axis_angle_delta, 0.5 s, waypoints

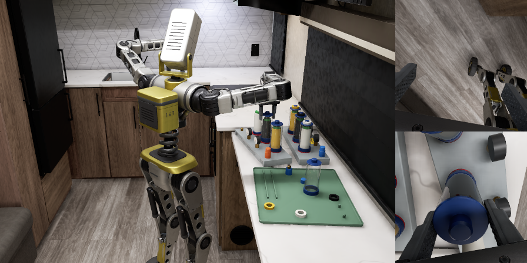R 491 -178 175, 0 0 -100, -89 46 0, 58. L 359 396 295, 0 0 -100, 0 -100 0, 110. Base. Camera -1020 -1314 862, 62 69 -38, 74 -67 -1

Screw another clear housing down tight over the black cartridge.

right position: -0.2 0.0 -0.1; rotation: 0.00 0.00 1.00 10.0; gripper: 7.3
left position: 0.0 0.0 0.0
base: 0.0 0.0 0.0
